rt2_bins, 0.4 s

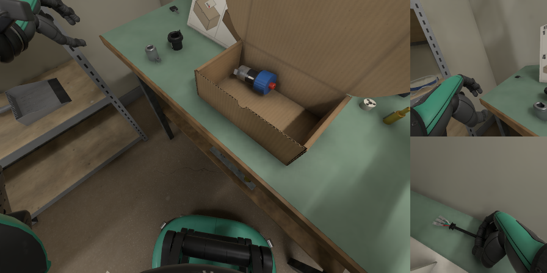R 776 -279 796, 26 33 -91, 82 -58 2, 0, tips 18 36 106, 19 53 108, 7 44 65, -9 40 58, -21 40 53. L 573 392 914, 64 -12 -76, -74 -38 -56, 40, tips 15 -20 124, 23 -74 125, 6 -74 125, -10 -40 66, -21 -39 60. Base. Head 9 43. Camera 211 12 1117, 46 11 -88, 14 -99 -5

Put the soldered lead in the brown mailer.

0 128 128 133 128 128 128 254 128 128 128 128 128 128 128 129 127 128 129 127 128 129 127 128 128 128 128 128 128 150 128 128 128 128 128 128 128 128 128 128 128 128 128 128 128 128 128 128 128 128
